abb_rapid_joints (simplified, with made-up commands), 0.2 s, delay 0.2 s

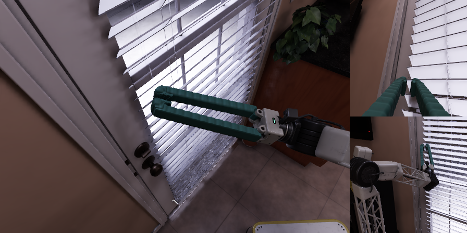R joints -35 -7 127 -49 -68 44, 462 627 1257, 12 93 34, 99 -13 0, 11. Torso joints 9. Camera 138 563 1630, 59 7 -80, -2 -99 -10
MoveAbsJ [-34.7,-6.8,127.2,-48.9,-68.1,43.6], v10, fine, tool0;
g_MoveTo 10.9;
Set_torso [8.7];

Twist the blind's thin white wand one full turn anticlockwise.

MoveAbsJ [-34.5,-6.4,127.2,-49.1,-69.2,43.7], v10, fine, tool0;
g_MoveTo 25.9;
